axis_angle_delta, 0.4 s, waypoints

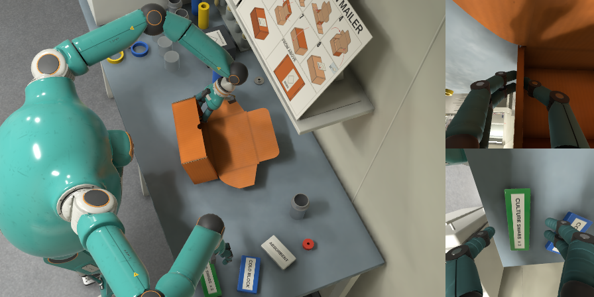R 304 -360 65, -1 0 -100, 100 -7 -1, 83, tips 0 -51 145, 12 49 146, -12 49 146. L 438 137 64, -54 10 -83, -19 -98 0, 3, tips 0 10 145, 12 -10 146, -12 -10 146. Base. Camera 71 -927 1662, 22 48 -85, 94 -35 4

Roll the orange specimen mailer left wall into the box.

right position: 0.0 0.0 -0.1; rotation: -0.50 0.12 -0.85 0.4; gripper: 8.3; thumb: 0.0 0.0 0.0; index: 0.0 0.0 0.0; middle: 0.0 0.0 0.0
left position: 0.4 -1.7 0.6; rotation: -0.10 -0.92 0.38 25.1; gripper: 0.0; thumb: 0.0 -2.5 -1.4; index: 0.0 2.0 -0.9; middle: 0.0 2.0 -1.0
base: -0.1 0.0 0.0
